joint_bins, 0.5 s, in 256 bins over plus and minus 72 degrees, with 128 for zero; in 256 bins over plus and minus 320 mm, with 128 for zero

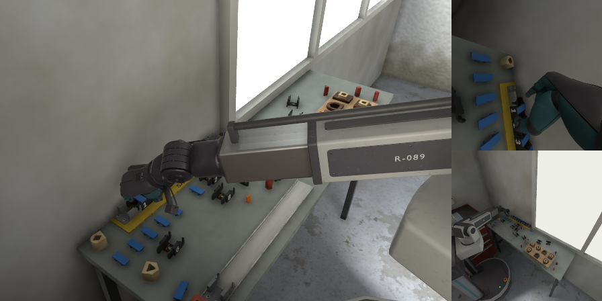R joints -44 75 144 -25 -36 -3, 608 468 89, 36 -26 -89, 59 81 0, 27, tips 15 16 122, 15 79 123, 6 36 87, -9 31 79, -18 32 70. Torso joints 689. Base. Camera -45 686 761, 64 -46 -62, -59 -81 0

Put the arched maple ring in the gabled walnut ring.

126 127 146 182 142 39 74 128 128 128 128 129 128 128 128 128 128 128 128 128 128 128 128 128 128 128
